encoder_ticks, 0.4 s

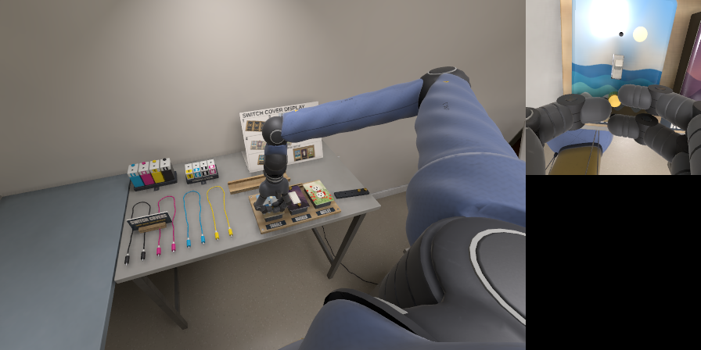R joints 89 63 -109 122 -73 -11 -109, 577 -377 921, 1 1 -100, -22 -97 -1, 1, tips 0 -14 159, 15 13 161, -15 5 157. Torso joints 816. Base. Head -32 43. Camera 126 -52 1637, 62 -38 -69, -53 -85 0
3065,2767,810,3441,1215,1924,804,1,0,-14,159,15,13,161,-15,5,157,816,0,0,2048,1685,2537

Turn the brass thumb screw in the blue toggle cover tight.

3042,2762,835,3434,1207,1922,1308,0,0,-8,155,15,5,157,-15,5,157,820,0,0,2048,1685,2537
